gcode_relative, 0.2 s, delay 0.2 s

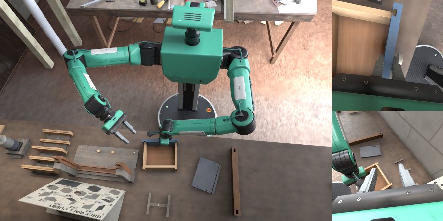R 592 -246 391, 41 72 -56, 91 -34 23, 50. L 491 -141 77, 3 -27 -96, -99 -12 0, 18. Base. Camera 899 13 1269, -46 -11 -88, -13 99 -5

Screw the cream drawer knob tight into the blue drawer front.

T2 G91 G1 X-0.1 Y0.0 Z-0.8 A0.0 B0.0 C0.0 S0.1
